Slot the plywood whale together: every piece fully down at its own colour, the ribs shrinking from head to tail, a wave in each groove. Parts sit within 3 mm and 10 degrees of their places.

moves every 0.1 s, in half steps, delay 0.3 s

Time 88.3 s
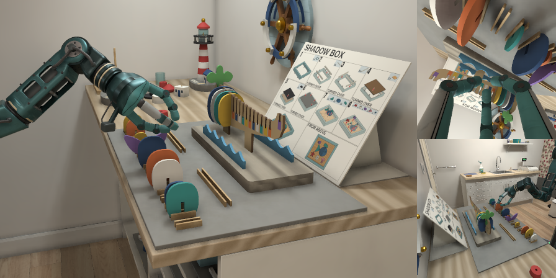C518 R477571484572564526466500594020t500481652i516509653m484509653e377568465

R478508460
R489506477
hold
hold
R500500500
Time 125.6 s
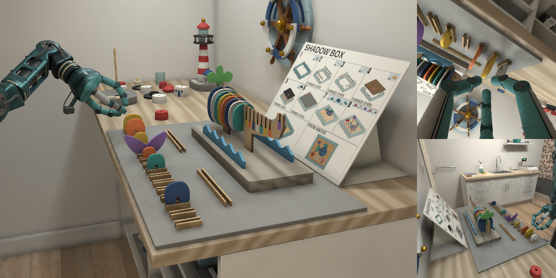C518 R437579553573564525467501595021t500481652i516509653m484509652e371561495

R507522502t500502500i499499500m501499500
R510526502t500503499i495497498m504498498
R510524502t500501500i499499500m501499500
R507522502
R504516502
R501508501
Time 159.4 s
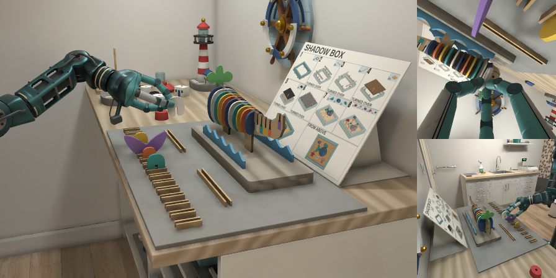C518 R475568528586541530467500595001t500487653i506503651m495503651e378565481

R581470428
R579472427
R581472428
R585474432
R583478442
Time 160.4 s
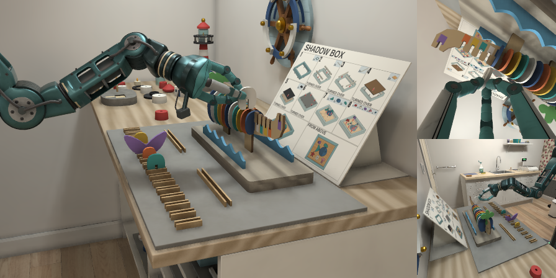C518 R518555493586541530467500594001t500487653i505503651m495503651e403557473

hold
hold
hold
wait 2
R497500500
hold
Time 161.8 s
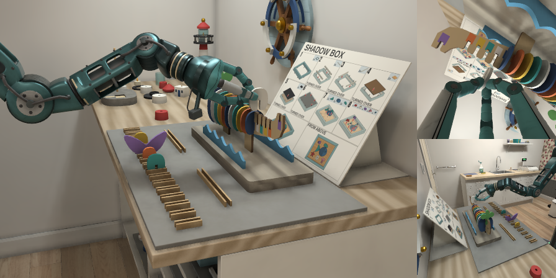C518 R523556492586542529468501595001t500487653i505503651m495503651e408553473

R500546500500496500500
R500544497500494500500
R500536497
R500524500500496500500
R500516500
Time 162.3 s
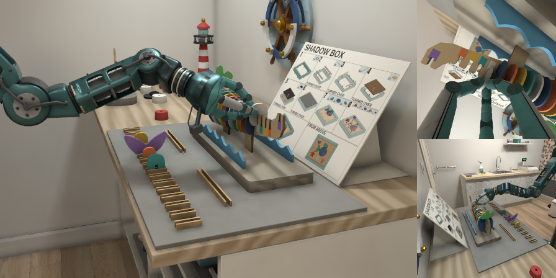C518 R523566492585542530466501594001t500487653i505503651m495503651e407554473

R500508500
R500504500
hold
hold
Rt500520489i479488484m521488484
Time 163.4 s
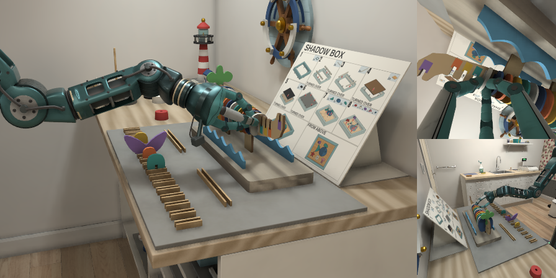C518 R523570492585542532464501593004t500484653i507504651m493504652e406555472

Rt500495499i507504500m490506500
Rt500497500i506504501m488507502
Rt500501500i504502501m489507503
Rt500502500m490506503
R492494500m491505503
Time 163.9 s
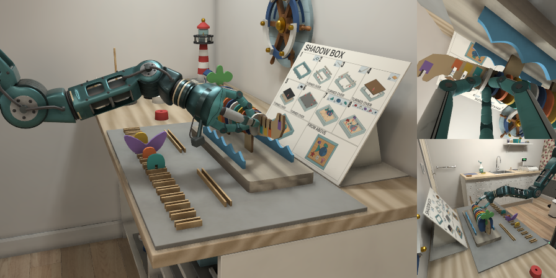C518 R523571492585542532464501593016t500479652i513507651m489506650e406555471

R479490495m492505503
R461490491500500503500m494504503
R441492487498500504500
R424500484497500508500i501501501m504498500
R413510484494500514500m506497499
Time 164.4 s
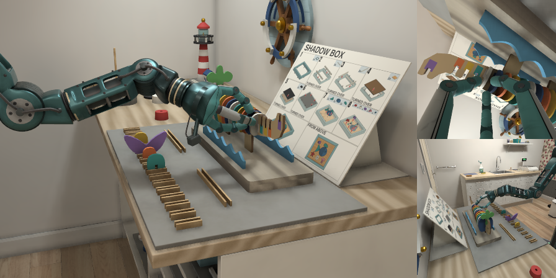C518 R520569491585543532464501593024t500481652i515509652m479512653e404557471

R408518485494502517500
R408522488494502520500m503498499
R408524488492502521500
R411526488492502521500
R411526488494502520500
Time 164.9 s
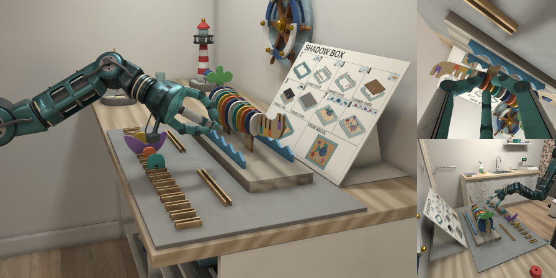C518 R498572487580553529465500594023t500481652i516509653m482510653e389564468

R413526490494502517500
R420524491494502514500
R431520491497502511500
R451514495498500507500
R469510497
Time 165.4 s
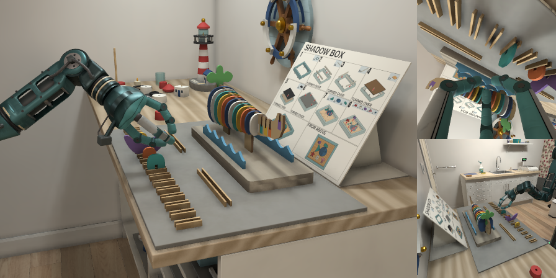C518 R474579484570567524467500594022t500481652i516509653m483510653e375569464

R484506498
R496502498
hold
hold
hold
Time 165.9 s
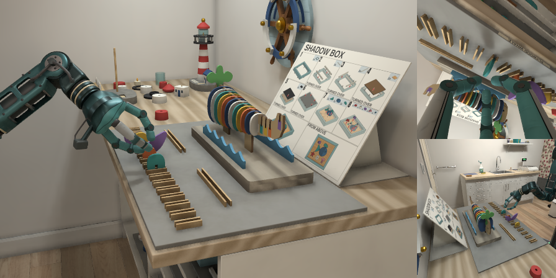C518 R464582483567570523467500594022t500481652i516509653m483510653e366570461

R504512502
R507522504t500502500i499499500m502499500
R508528503t500503499i495497498m505497498
R508526503t500501500i499499500m502499500
R507520502
R504514502
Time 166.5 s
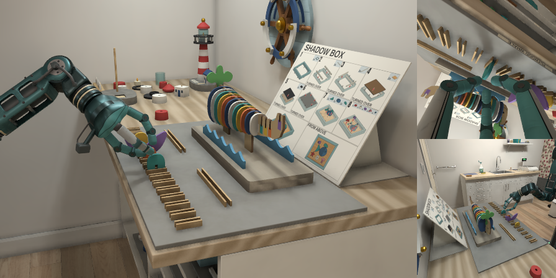C518 R465584484567570523467500594020t500482652i516509653m484509653e366570461

R501508501
hold
hold
Rt500502500i497498500m502499500
Rt500504500i495497500m504497500
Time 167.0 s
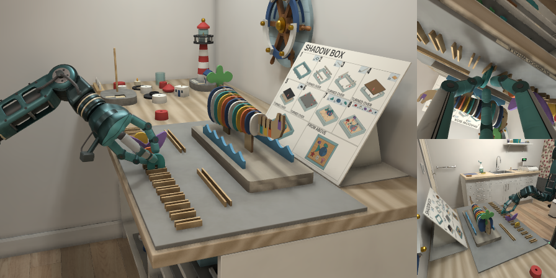C518 R466589484567570523467500594018t500482652i515508653m485508653e366570461

Rt500504500
Rt500505500i495497500m505497500
Rt500499500i495497500m505497500
Rt500504497i493496496m506496496
Rt500515492i483490488m517490488
Rt500524486i476486479m524486480
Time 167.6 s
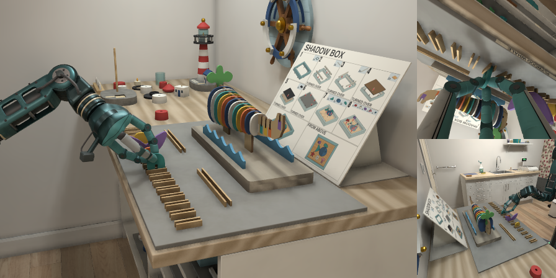C518 R466589484567570523467500594009t500486653i510506653m489506653e366570461

R501498499t500526484i475485478m524485479
R503486500i476485479m523486480
R508472503i476485480m525486479
R525456503t500524485i476485480
R547446502i477485480
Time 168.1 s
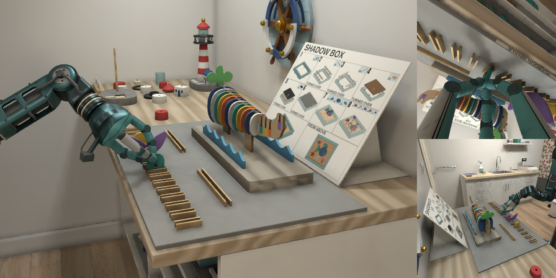C518 R467589484567570523467500594001t500487652i505503650m494503650e366570461

R571440504i477485480
R588440505t500525485i477485480
R596442502i477485480
R598444501i477484480
R598444503i477484480
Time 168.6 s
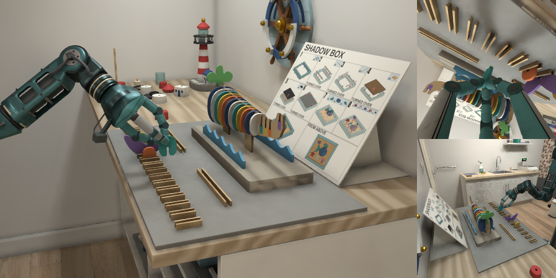C518 R476577485567570524467500594001t500487652i505503650m494503650e378568466

R598446503i477484481
R599450505i478484481
R600454506i478484481
R592464509i478484481
R579474510500500500500t499525485i478484481
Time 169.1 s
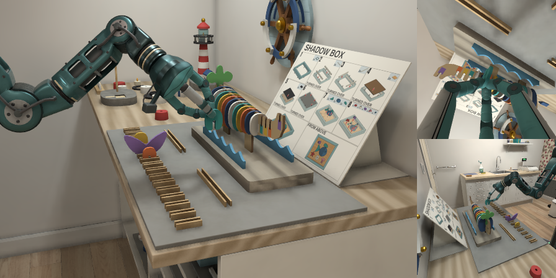C518 R502562485567571524467500594001t500487652i505503650m494503650e405556472

R558488511t499525485i478484481
R537498509t499525485i478483481
R517502506t499525485i479483481
Rt499525484i479483481
Rt499525484i479483481
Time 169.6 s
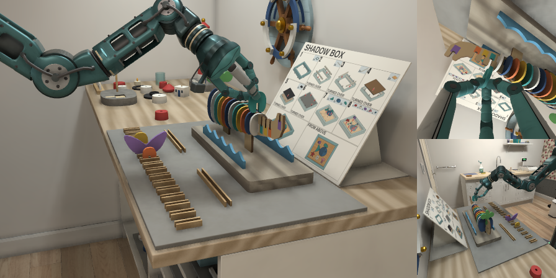C518 R525553487566571523467500594001t500487652i505503650m494503650e423539475

Rt499525484i479483481
Rt499525484i479483481
R499506501497502500500t499525484i479483481
R497512503497504500500t499525484i479483481
R499522501t499525484i480482481
R500528500t499525484i480482482
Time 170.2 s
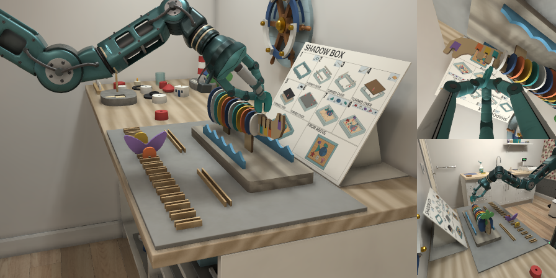C518 R527554488567571523467500594001t500487651i505503650m494503650e424538475

R501532499t499525484i480482482
R501534499t499525484i480482482
R500526500t499526484i480482482
R500516500t499526484i480482482
Rt499526484i481482482
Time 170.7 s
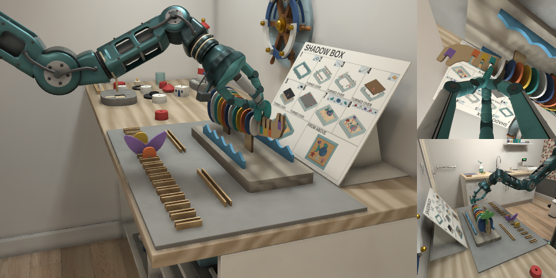C518 R527560488567571521469501595001t500487651i505503651m494503650e423539476

Rt499526484i481481482
Rt499526484i481481482
Rt499526484i481481482
Rt499520488i485485487m520489485
Rt500507497i495495497m507496496
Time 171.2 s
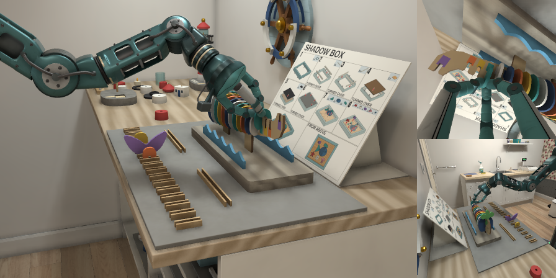C518 R527564488567571521469501595001t500487652i505503651m494503650e422540475

Rt500499500i501500500m499500500
Rt500499500
Rt500499499i501501499m499501499
Rt500499499i502501499m498501499
Rt500497499i505503500m495503500
Rt500495500i508505501m493504502
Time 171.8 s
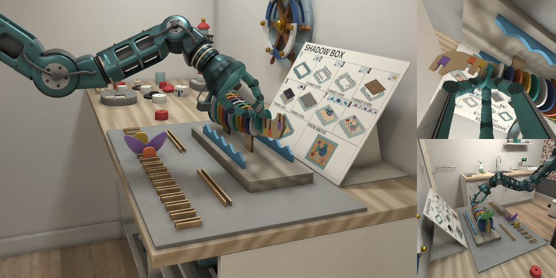C518 R527564488567571521469501595006t500484652i507504651m492504651e422540475

Rt500497501i507504502m494504502
Rt500500501
Ri504502502m498501501
Ri504502502m498501501
Ri504502502
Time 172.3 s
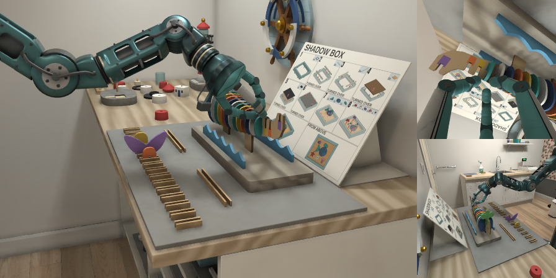C518 R527563488567571521469501595019t500479652i514508651m486508651e422540475

Ri504503501
hold
Ri504503501
R494498500
R483492497i505503502
R463490499
R442494506i499500500
R423502518i497499499
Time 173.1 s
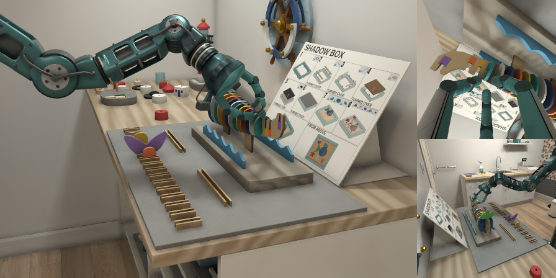C518 R526563488567571521469501595022t500481652i518510652m484509652e422541475

R412512532
R407522545
R408526549
R411528549
R411530549500498500500
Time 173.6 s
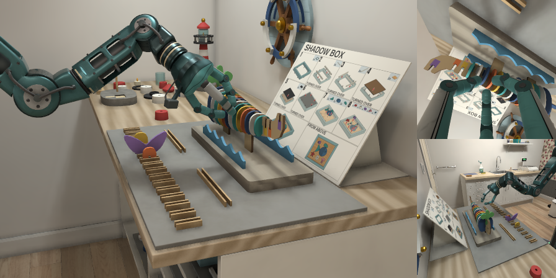C518 R508564493567571521469501595022t500481652i517510652m484509652e410551476

R411530549
R411530552
R411530552
R413530551501498501500
R413530551
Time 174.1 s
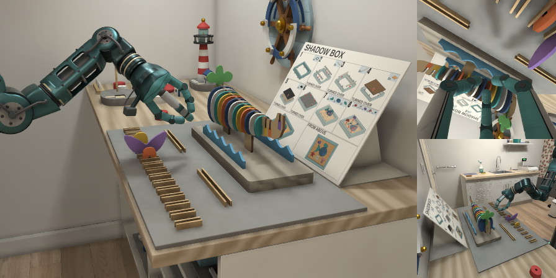C518 R484571507567571522468501595022t500481652i517510652m484509652e392561479

R413530551
R417528546
R428524541
R444518531
R463512522
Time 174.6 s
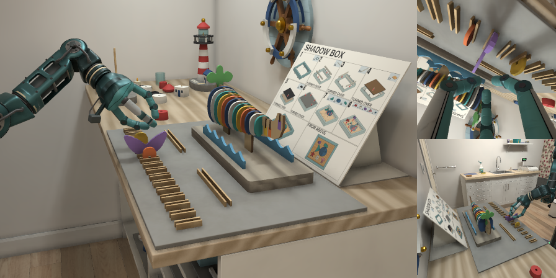C518 R460579521567571523467501595022t500481652i517510652m484509652e378566479

R480508511
R493504504
hold
hold
hold
